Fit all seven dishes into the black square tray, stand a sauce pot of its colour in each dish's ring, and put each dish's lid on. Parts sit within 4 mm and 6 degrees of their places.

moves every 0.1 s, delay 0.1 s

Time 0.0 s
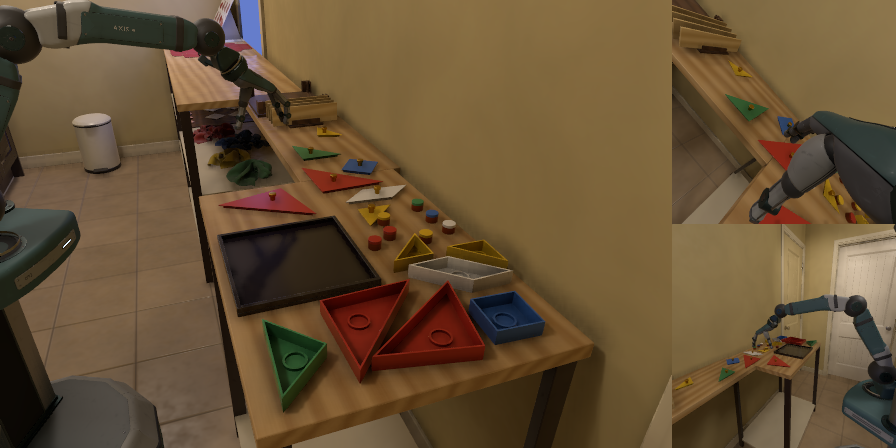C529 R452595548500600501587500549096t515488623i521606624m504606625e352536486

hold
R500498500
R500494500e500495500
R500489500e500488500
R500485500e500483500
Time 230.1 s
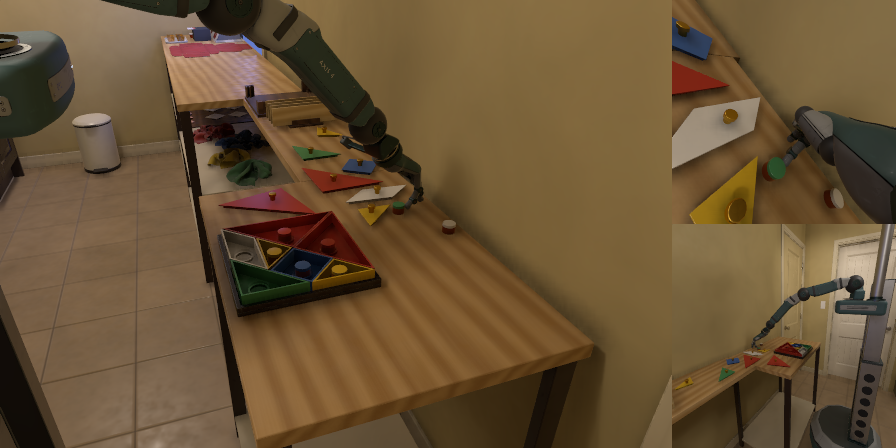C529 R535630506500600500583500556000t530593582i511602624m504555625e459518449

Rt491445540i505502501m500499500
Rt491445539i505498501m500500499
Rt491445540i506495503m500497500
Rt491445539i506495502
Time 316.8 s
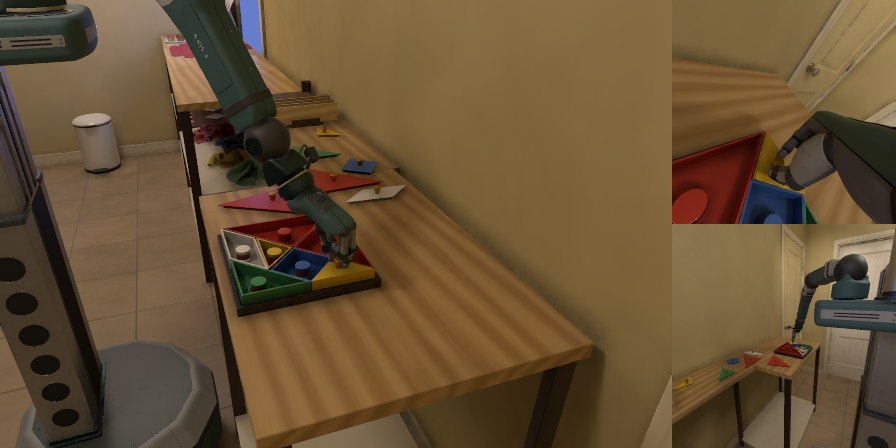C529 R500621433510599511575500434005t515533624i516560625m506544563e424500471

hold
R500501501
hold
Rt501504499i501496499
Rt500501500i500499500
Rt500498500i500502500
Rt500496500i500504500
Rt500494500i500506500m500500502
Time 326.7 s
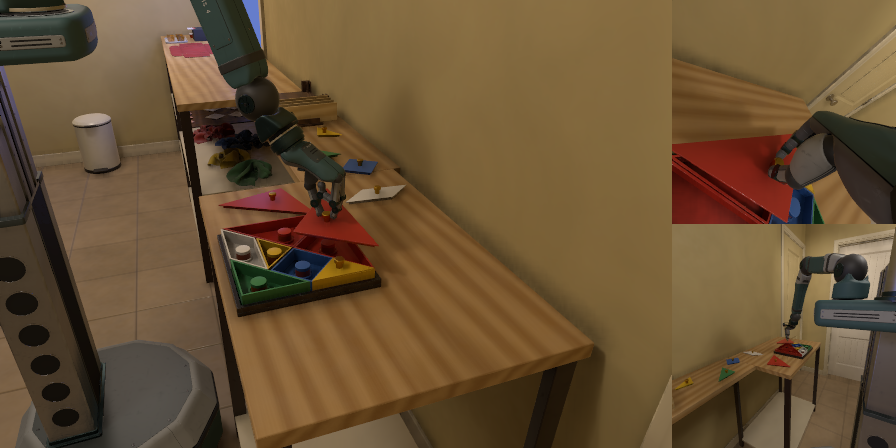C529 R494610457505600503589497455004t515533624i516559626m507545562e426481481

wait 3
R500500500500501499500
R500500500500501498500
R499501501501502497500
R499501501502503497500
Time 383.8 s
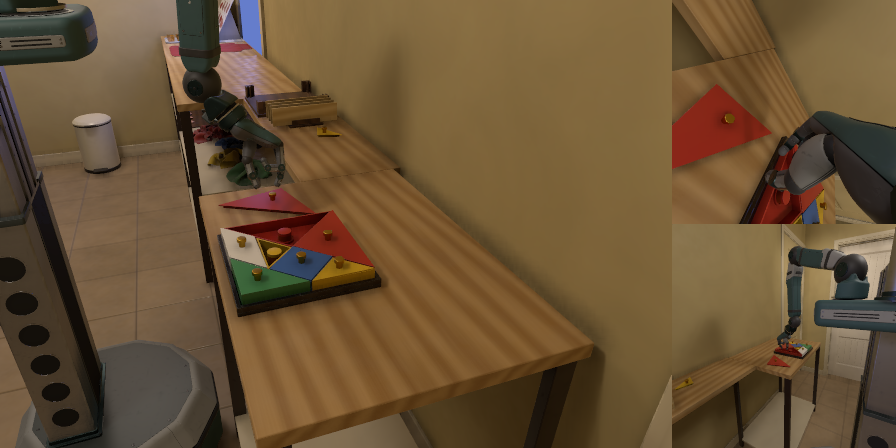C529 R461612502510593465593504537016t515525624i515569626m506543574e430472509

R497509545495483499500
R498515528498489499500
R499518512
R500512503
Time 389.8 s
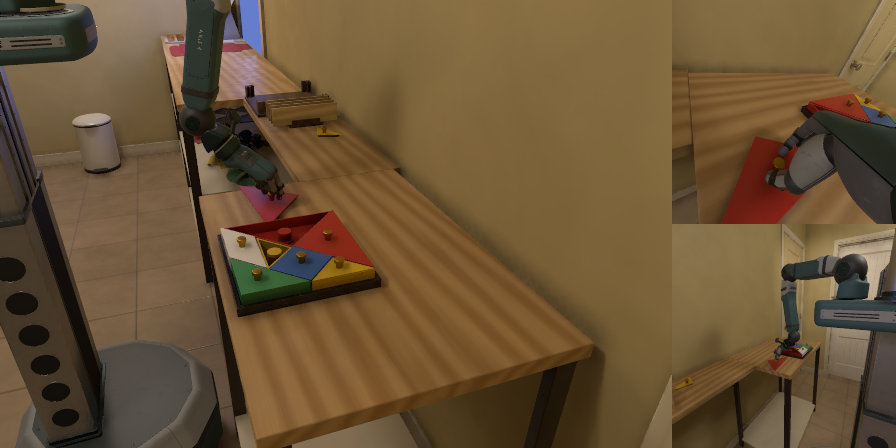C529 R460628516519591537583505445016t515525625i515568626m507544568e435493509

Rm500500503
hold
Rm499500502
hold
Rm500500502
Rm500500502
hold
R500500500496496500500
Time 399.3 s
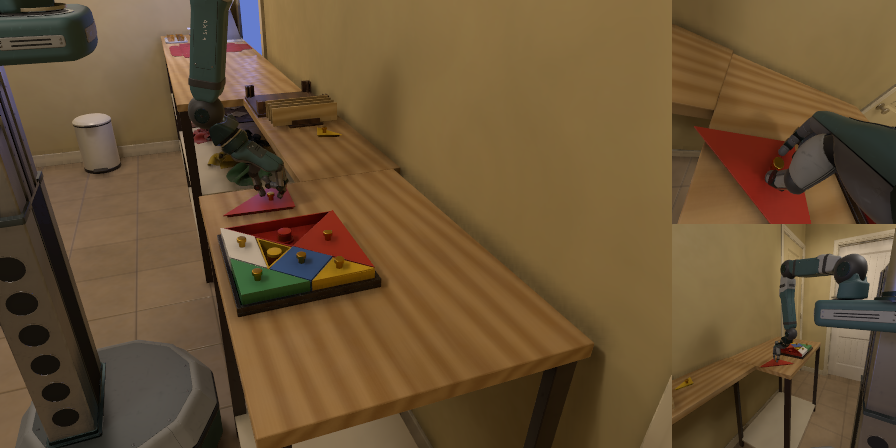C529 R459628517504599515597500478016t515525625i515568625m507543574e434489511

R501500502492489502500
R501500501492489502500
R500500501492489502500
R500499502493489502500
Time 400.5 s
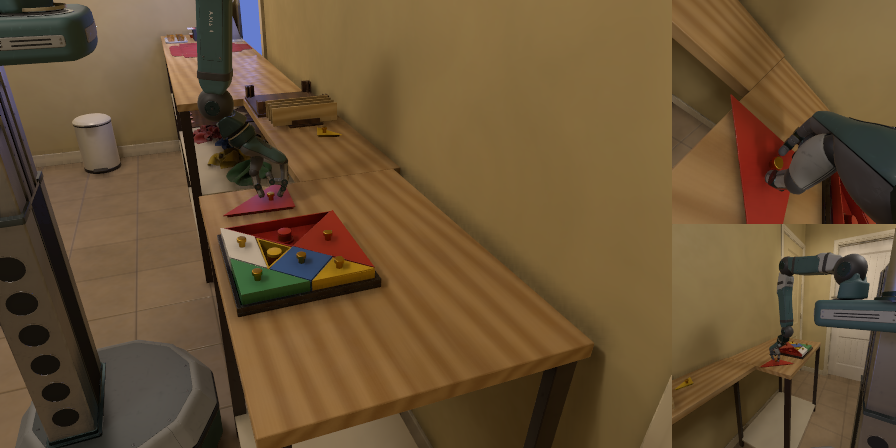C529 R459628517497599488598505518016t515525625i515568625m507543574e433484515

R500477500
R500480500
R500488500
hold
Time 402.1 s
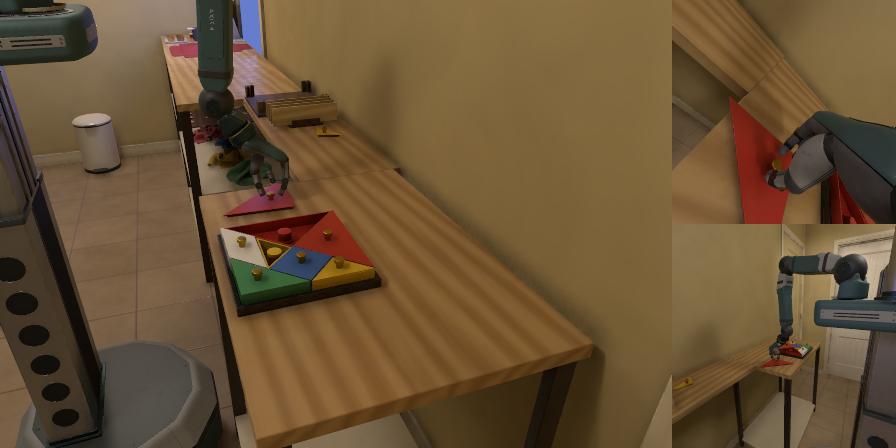C529 R460628517497599488598505518016t515525625i515568625m507543574e434485515

R500500500
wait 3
Rt500506500i500495500
hold
Rt500506500i500495500
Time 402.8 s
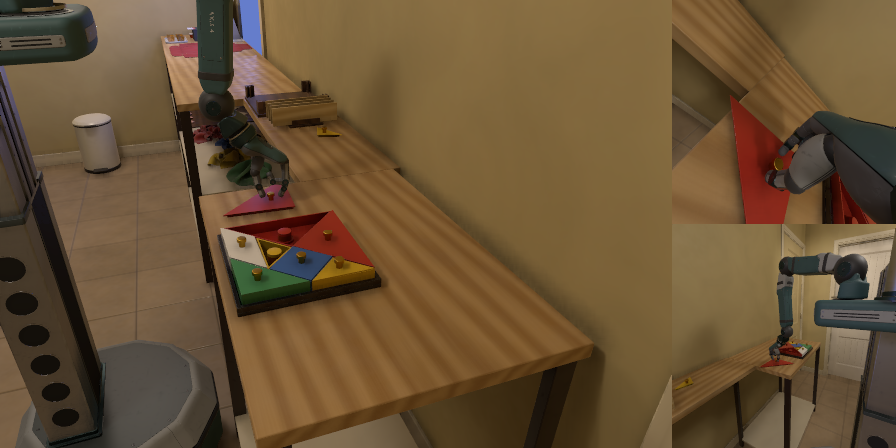C529 R460628517497599488598505518014t515526625i515568626m507543574e434486515

Rt499505500i500494500
Rt499505500i500495500
Rt500501500
Rt501506498i501494498m500500499
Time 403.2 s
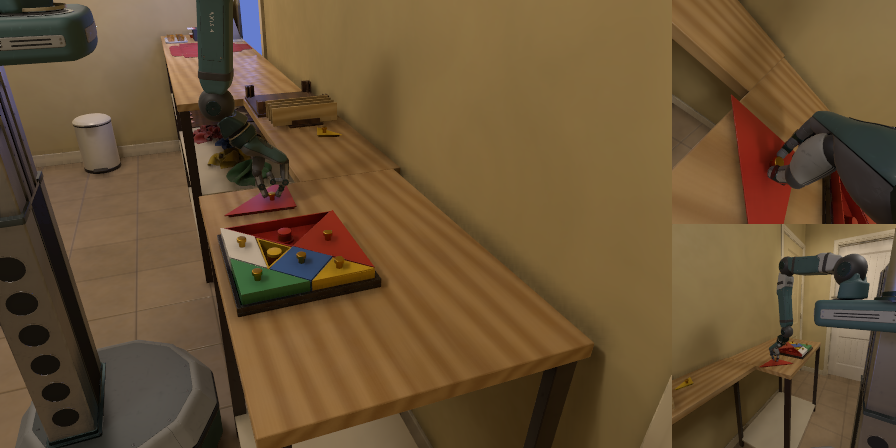C529 R460628517497599488598505518005t515532625i515562626m507543574e434486515

Rt501511496i502489496m500500497
Rt501515495i502486495
Rm500500497
Rt501515495i502486495m500500497
Rm500500497
Rm500500497
hold
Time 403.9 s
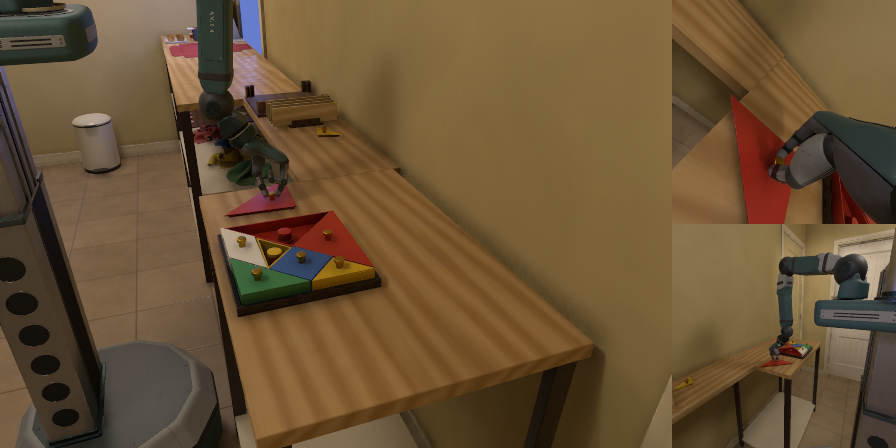C529 R460628517497599488598505518003t515534624i516560625m507544568e434486515

Rm500500497
R500493500
R500482500m500500497
R500472500
R499466500
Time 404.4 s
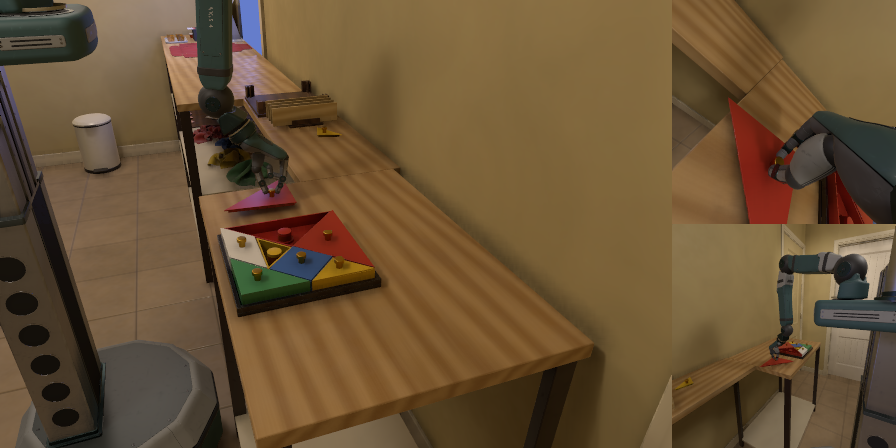C529 R460624517497599488598505518003t515534624i516560625m507544566e433482515

R501464496500502500500m500501498
R503465488501505500500
R505474476503511499500
R508487461505517498500
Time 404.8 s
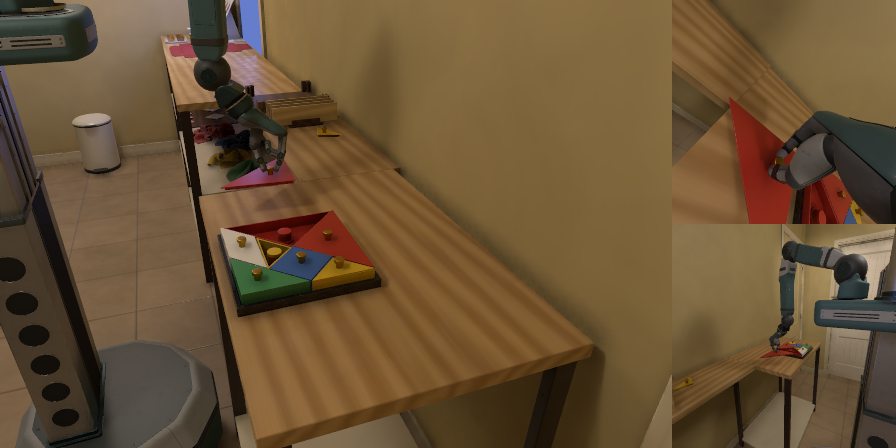C529 R461608514497599489599504513004t515534624i516560625m507545563e427465511

R511496452506520498500
R512500448506521497500
R511501447506521496500
R510500447506521496500
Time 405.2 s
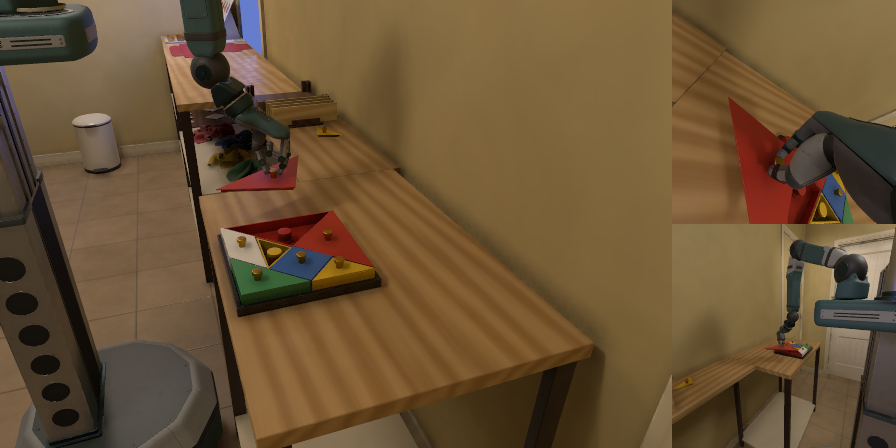C529 R465606497499600498599501486004t515534624i516560625m507545563e426466500

R509500449505519496500
R509501452505518496500
R507500459504515496500
R505500468502511497500
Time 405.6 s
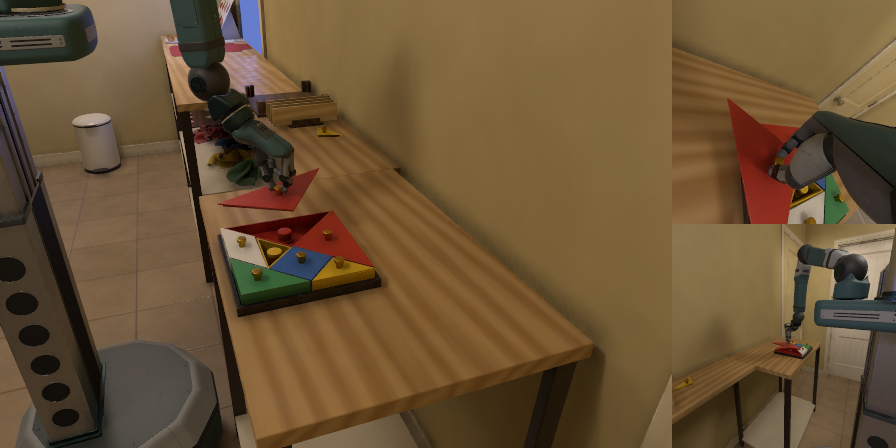C529 R470606476505600506590498457004t515534624i516560625m507545563e424468487

R502500479501507498500
hold
R500500498
hold
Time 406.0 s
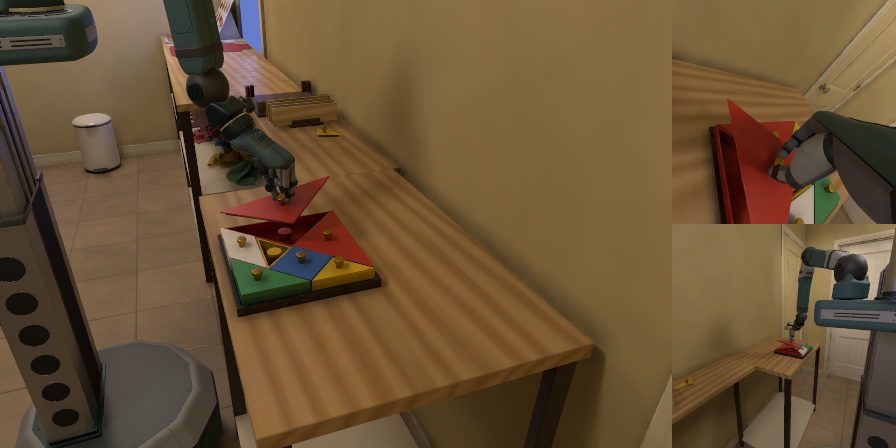C529 R472606467509599508585497447004t515534624i516560625m507545563e423470482

hold
hold
hold
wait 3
R500500500500501499500t502514495
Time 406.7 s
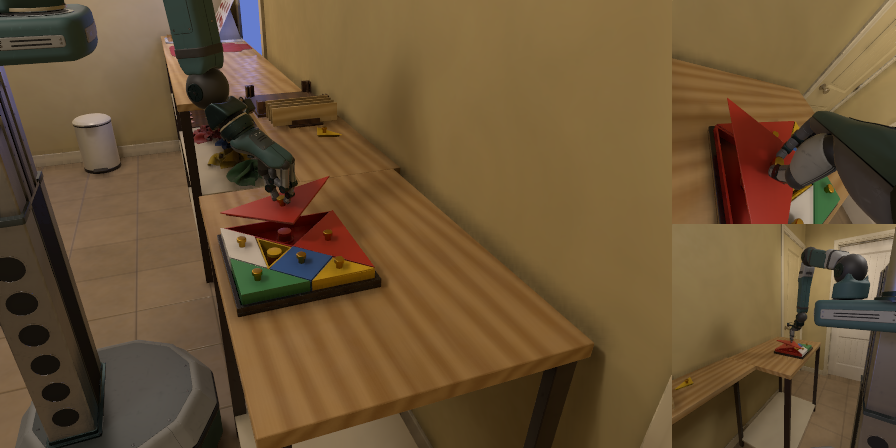C529 R472607467509599508585496448004t515534624i516560625m507545563e423470482

R500501500501502499500
R500503500501502498500
R500504500501503497500
R500507501502503498500
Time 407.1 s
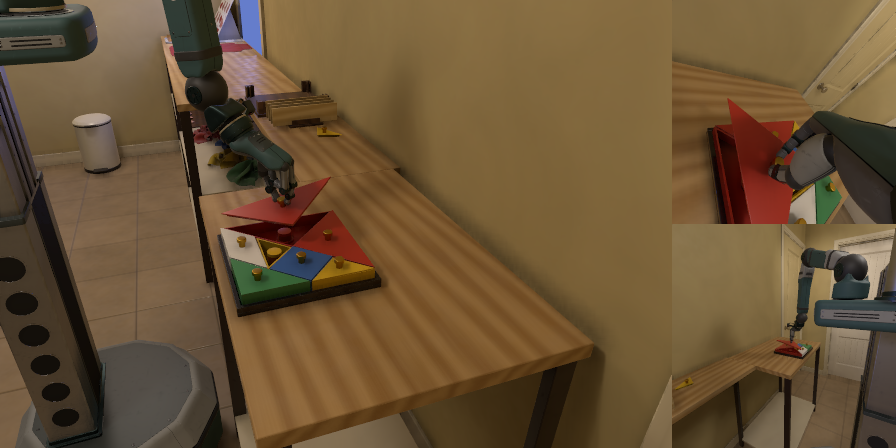C529 R472608467513599509583495445004t515534624i516560625m507545563e423471482

R499510501501502499500
R500510500500501499500
R500509500
R500507500
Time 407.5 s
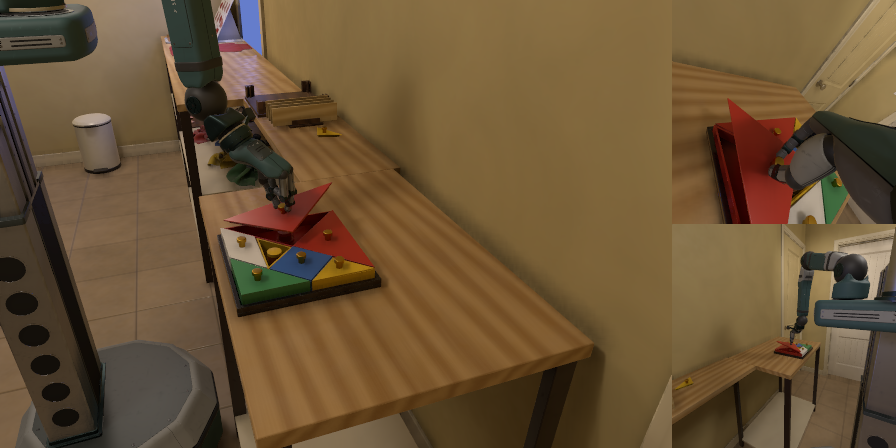C529 R472612467514599510582494443004t515534624i516560625m507545563e425476481

R500505500
R500503500
R499502500
R497501500
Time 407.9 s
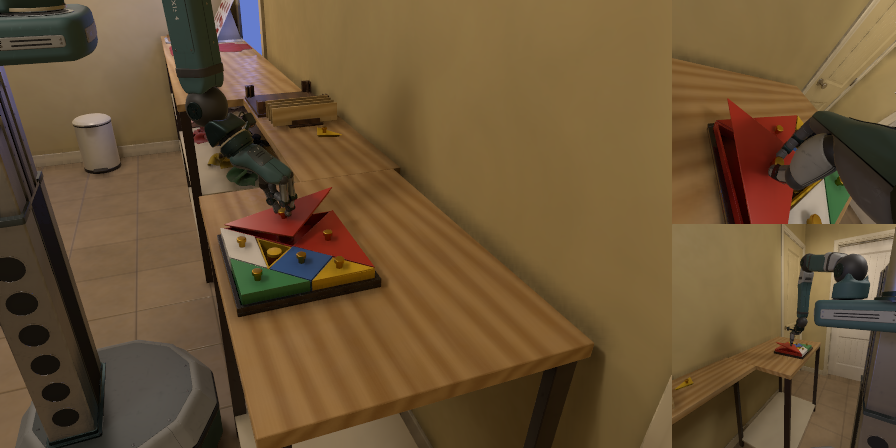C529 R472614467514599510582494443004t515534624i516560625m507545563e425477481

R495501500
R495500500
R495501501
R498504502501500501500
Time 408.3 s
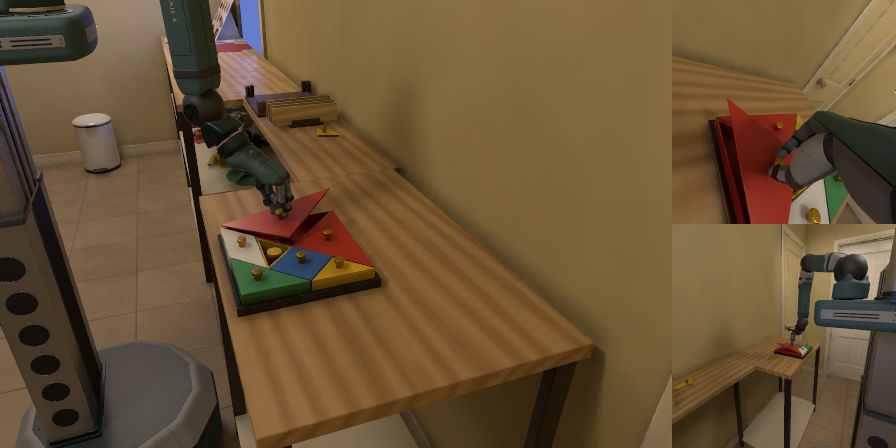C529 R470614467514599510582494443004t515534624i516560625m507545563e425478481

R502508502502500503500
R503509502502500504500t503514496
R503509502501499503500
R503508502501499503500
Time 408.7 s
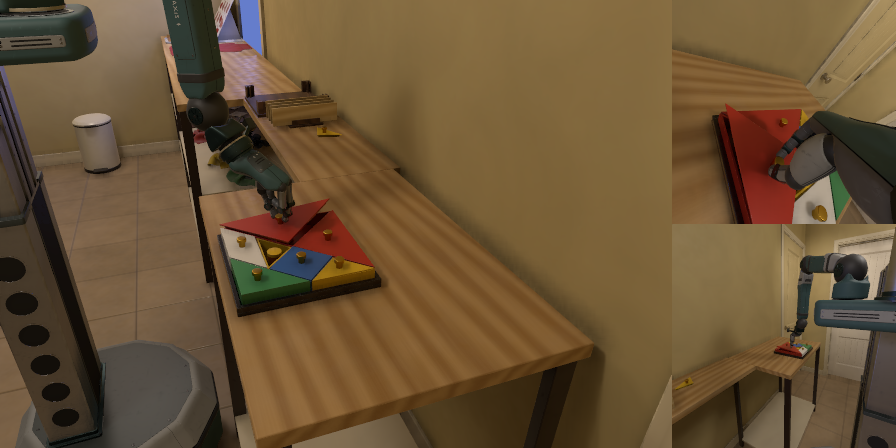C529 R471618468510599512582499443004t516534624i516560625m507545563e426479481

R503507502502500503500
R503504501501500502500
R503503500
hold
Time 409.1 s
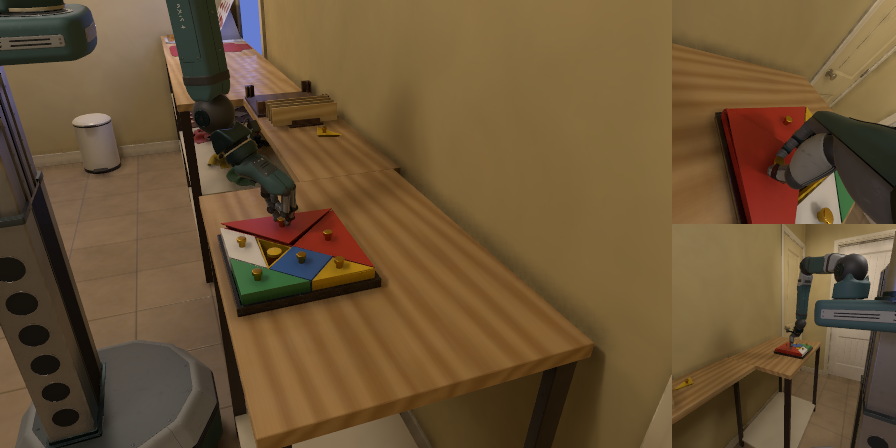C529 R472619468506599513583502444004t516533624i516560625m507545563e426481481

R501503500
hold
R500504500
R500505500
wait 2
R500505500t500507498i501493498
Rt499500500i500500501
Rt500498500i500502500
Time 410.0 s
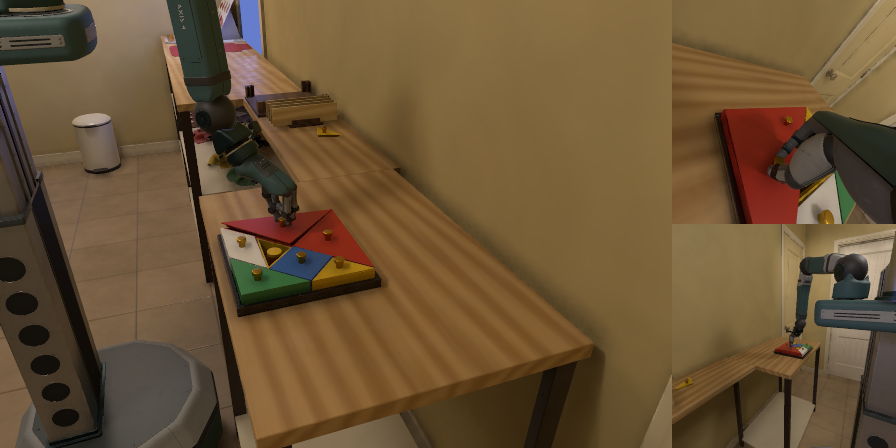C529 R472620468506599513583502444005t516532624i516560625m507545563e426482481

Rt500496500i500504500
Rt500493500i500507500m500500502
R500501501t499493500i499509500m500497504
Rt499494500i499509500m500499507
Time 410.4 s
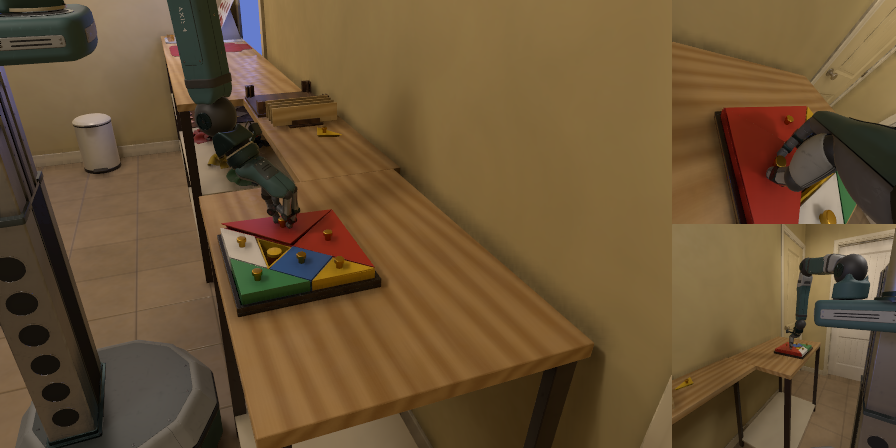C529 R472621468506599513583503444010t516529624i516562625m507545563e426482481

Rt499496500i499508500m499500506
Rm499501506
Rt499500500m499500505
Rt500507499i501496500m500500503
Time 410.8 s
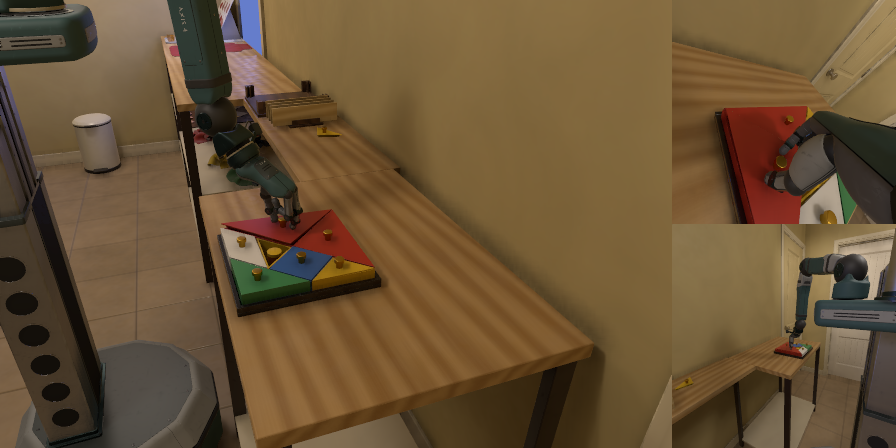C529 R472621468506599513583502444019t515523624i515571625m506543572e427482481

Rt501515497i502487498m500500499
Rt502522494i503479495m500500497
Rt501519494i502481494m500500497
Rt501510497i501491497m500500497
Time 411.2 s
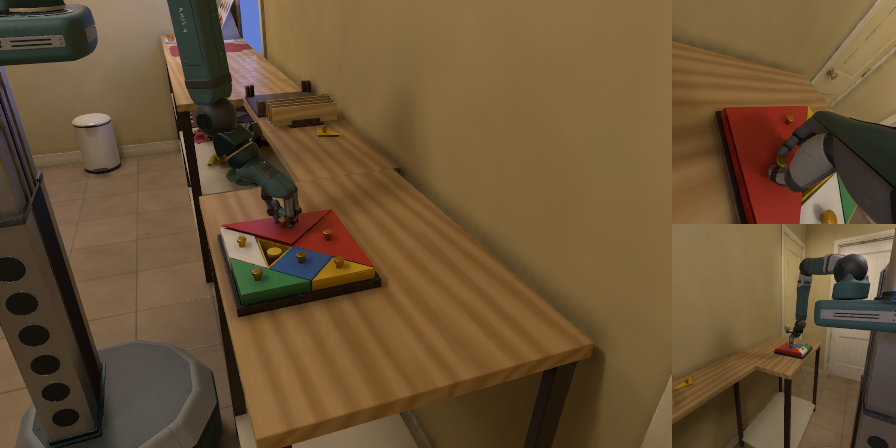C529 R472621468506599514583503444003t516534622i517562624m506543572e427482481

Rt500505499i500495499m500500497
Rt500502500i500499500m500500497
Rt500500501i500501500m500500497
Rt500499500i500502500m500500497
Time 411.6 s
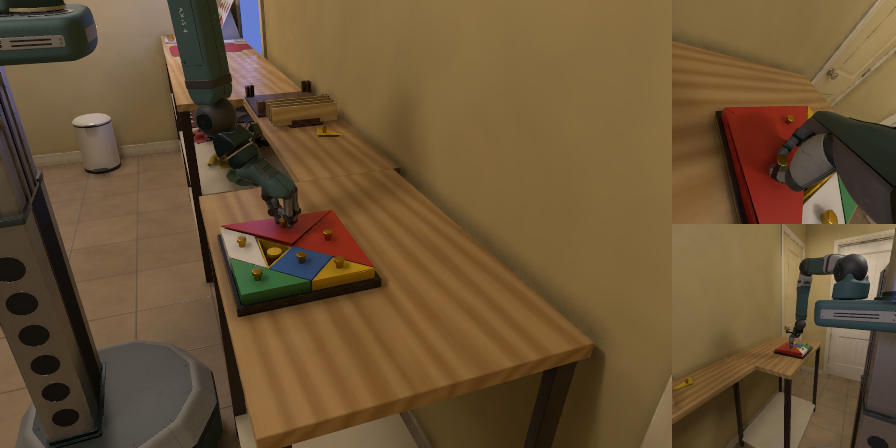C529 R472621468506599514583503444004t515534623i516562624m506543567e427482481

R500498499500500501500t500499501m500501499
R500495498501500502500t500499501i499501501m500501501
R501494498501500502500t500499501m500500503
Rt500495500i499502501m500500504
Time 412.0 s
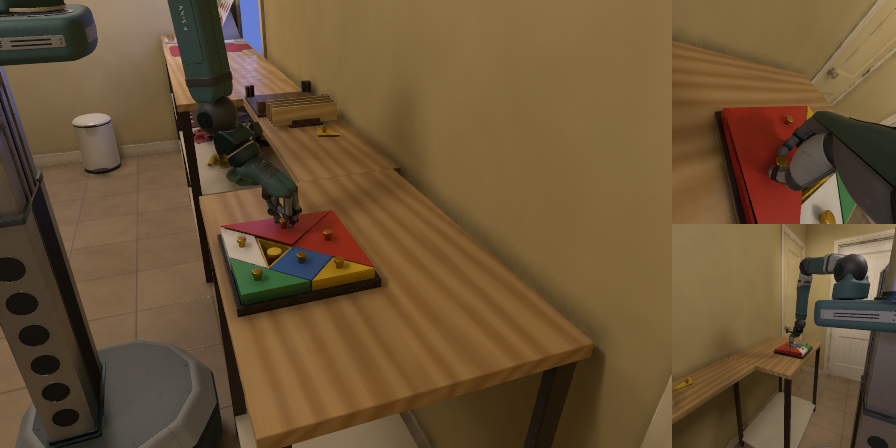C529 R472620468504599514582505444007t515532624i516565625m506544566e426481481

R500499500t500493500i500503500m500500506
Rm500500505
Rm500500504
Rt500505500i500496500
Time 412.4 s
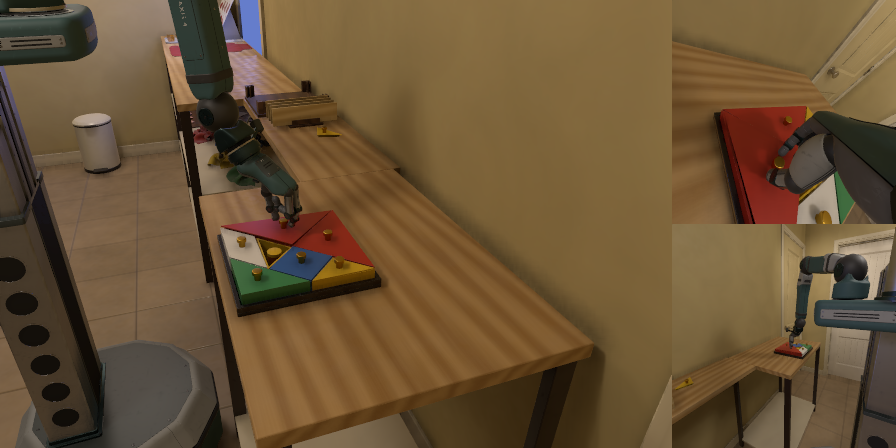C529 R472619468504599514582505444015t515526624i515568625m506543572e426480481

Ri500497500
Ri500496500
Rt500504500i500496500m500500501
Rt500504500
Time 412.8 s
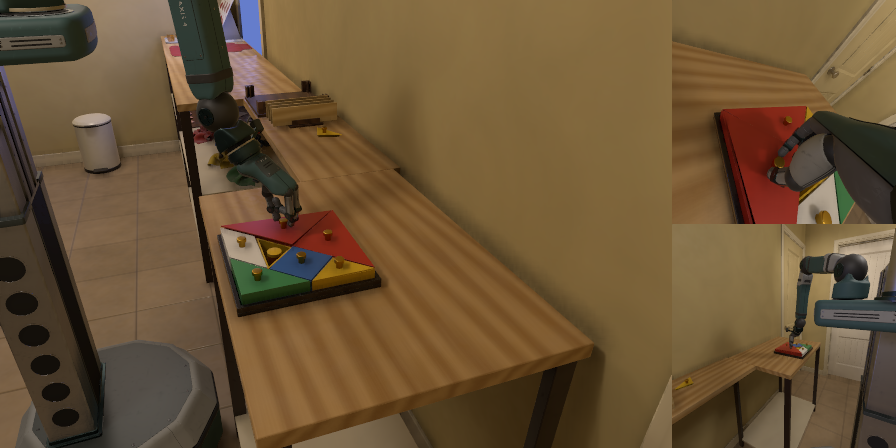C529 R472619468504599514582505444008t515531624i516565625m506543574e426480481

Ri500496500
Ri499500500
Rt500504499i500496499m500500499
Rt501508497i502491497m500500497
Rt501512496i502488496
Ri502488496m500500497
Rt501512496m500500497
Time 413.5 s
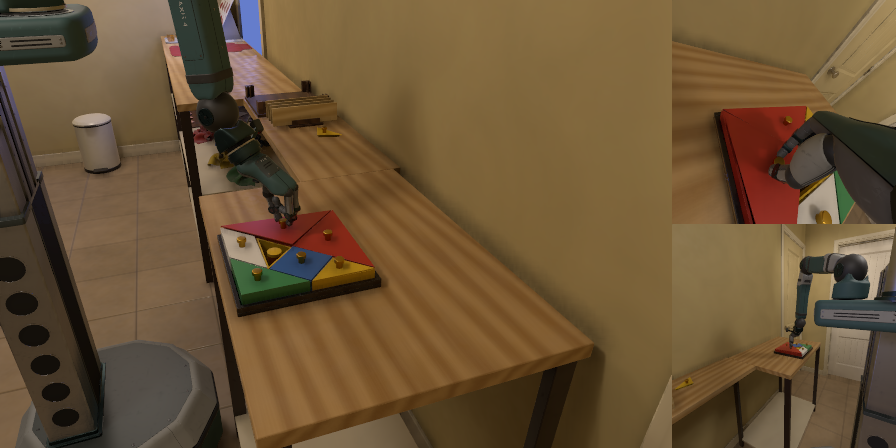C529 R472619468504599514582505444003t515535624i516561625m506543572e426480481

Ri502488496m500500497
Rm500500497
Rt501512496m500500497
Rt501513496i502487496m500500497
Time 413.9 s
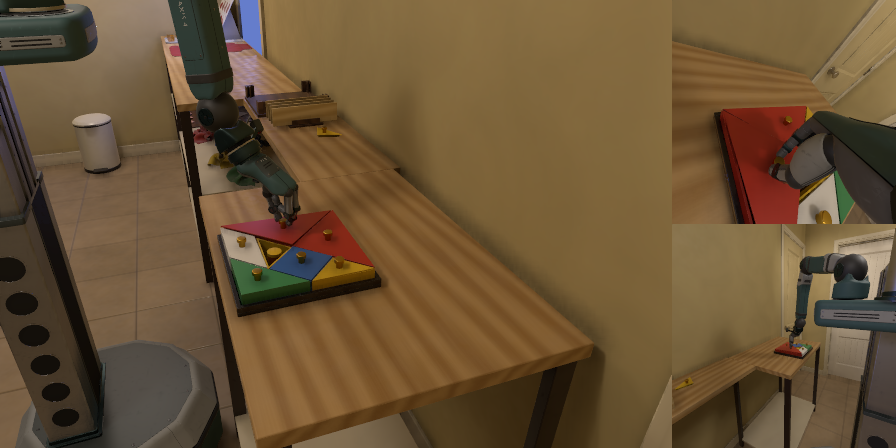C529 R472619468504599514582505444003t515535624i516561625m507544568e426480481

R500500501m500500497
R500499502m500500497
R500500502
R500500502
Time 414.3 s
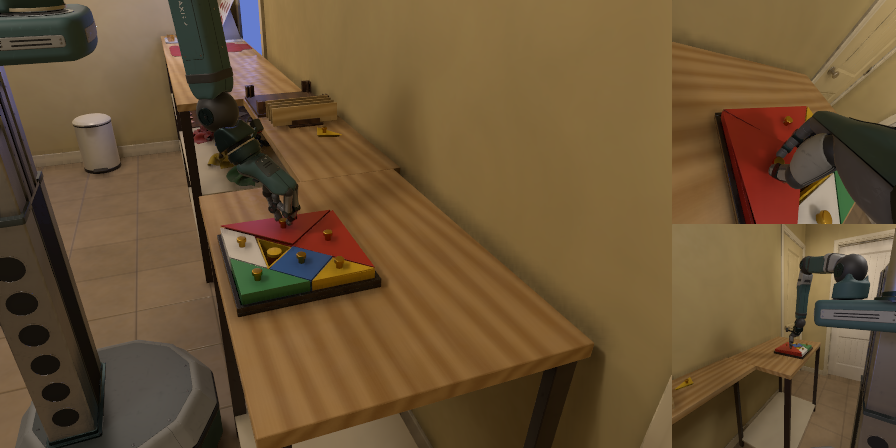C529 R472619468504599514583505444002t515535624i516561625m507544564e426480481

R500501501m500501499
R500503501
R500505500
R500506500
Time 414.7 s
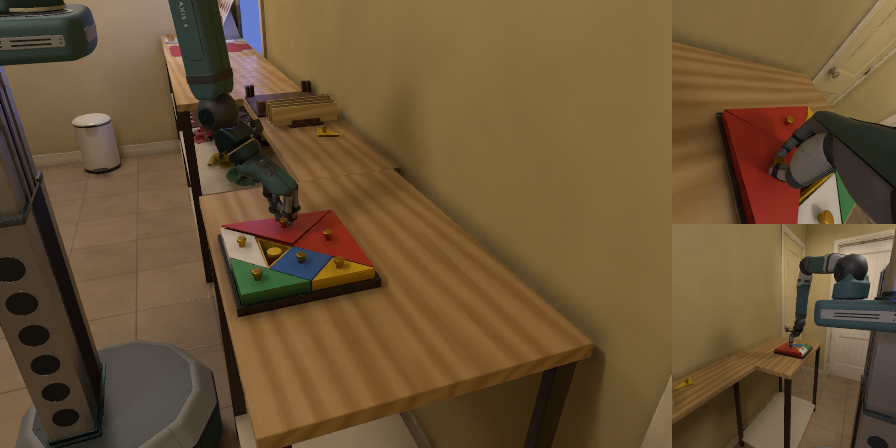C529 R472620468504599514583505444003t516535624i516561625m507545563e426481482

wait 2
Rt500506498i500494498
Rt500501500i500500501
Rt500498500i500502500
Rt500496500i500504500
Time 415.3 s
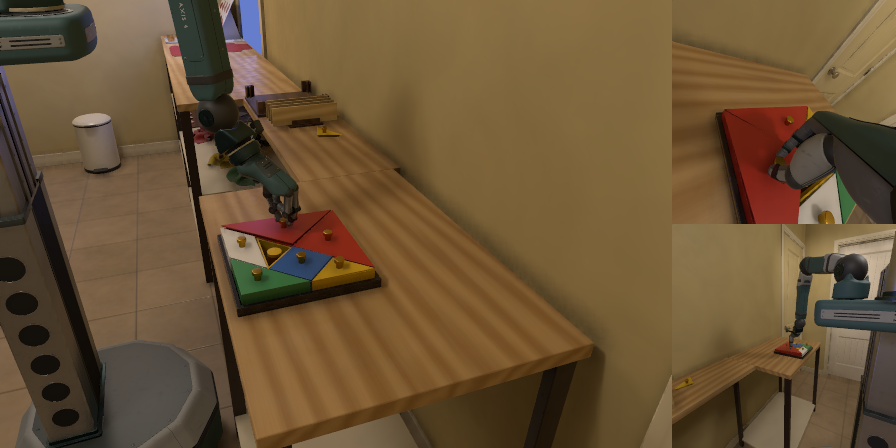C529 R472620468504599514583505444005t516533624i516562626m507545563e426482481

Rt500493500i500506499m500500502
Rt500492500i500508500m500499505
Rt500495500i499508500m500500506
Rm500500506
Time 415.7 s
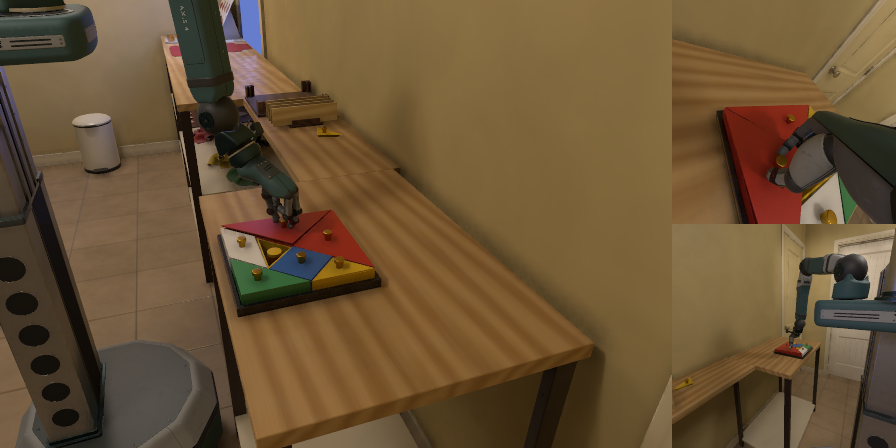C529 R472621469504599515583505444015t516526624i516568625m507544567e427482481

Ri499504500m500500506
Ri499503501
Ri499502501
Ri499501501
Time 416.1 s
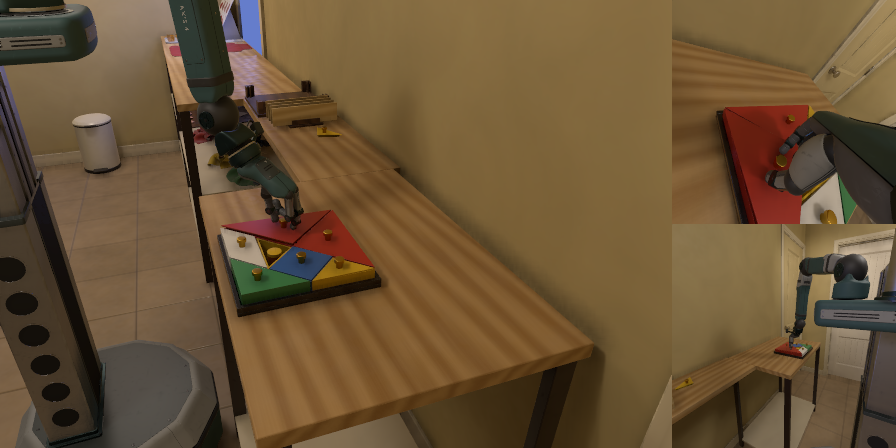C529 R472621469504599514583505444018t515525624i515571625m507544573e427482481

Rm499500501
R500499499
R500497499i500500501m500500501
R500496499i500498500
Ri501496499
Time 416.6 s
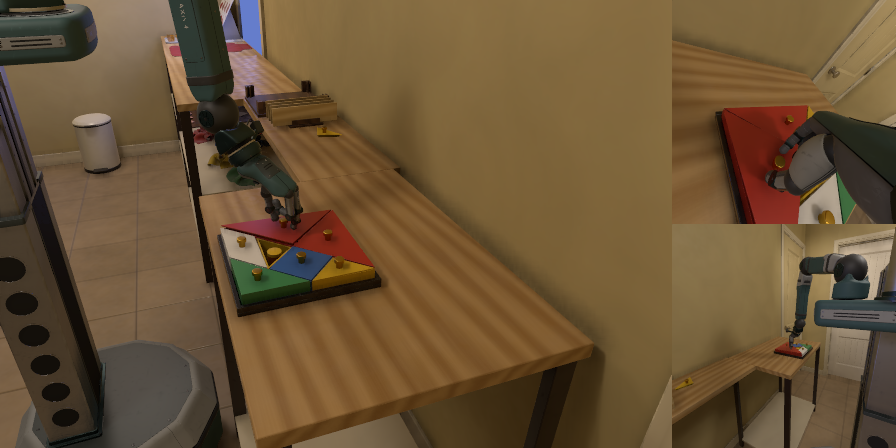C529 R472620468504599514583505444018t515525624i515572626m506543574e426481481

hold
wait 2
Rt500504500i500497500
hold
Ri500497500
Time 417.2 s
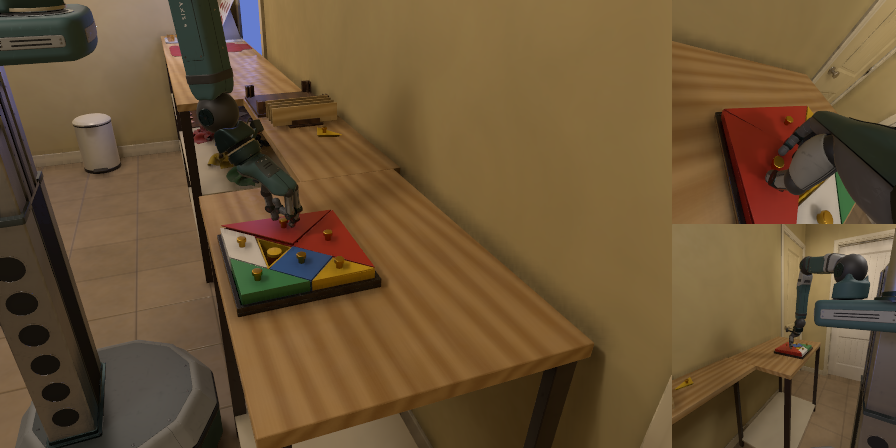C529 R472619468504599514583505444013t516528624i516567625m507544574e426481481

Rt500503500i500497500
Rt500503500i500497500
Rt500503500i500496500
Rt500503500i500496500
Rt499503500i500496500
